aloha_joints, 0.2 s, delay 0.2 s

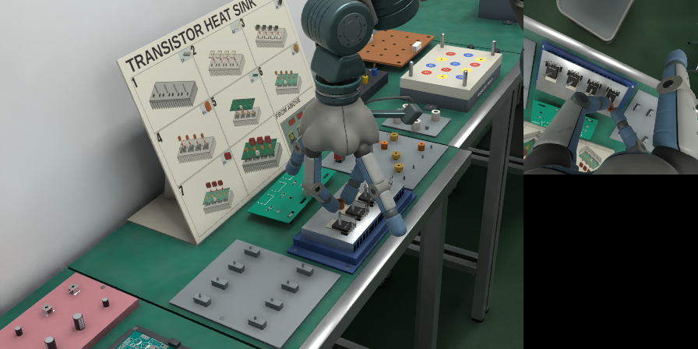R joints 20 -84 23 89 0 68 -11, 396 318 88, 0 0 -100, 25 97 0, 7, tips 0 -14 157, 115 0 146, 0 13 157, -107 0 151. Torso joints 488. Camera -91 1048 659, 56 -65 -51, -78 -62 -6
[0.348, -1.467, 0.410, 1.555, -0.008, 1.179, -0.188, 0.05, 0.000, -0.014, 0.157, 0.115, 0.000, 0.146, 0.000, 0.013, 0.157, -0.107, 0.000, 0.151, 0.488]

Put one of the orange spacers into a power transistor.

[0.352, -1.470, 0.415, 1.565, -0.010, 1.162, -0.188, 0.00, 0.000, -0.011, 0.155, 0.114, 0.000, 0.146, 0.000, 0.008, 0.155, -0.107, 0.000, 0.151, 0.488]
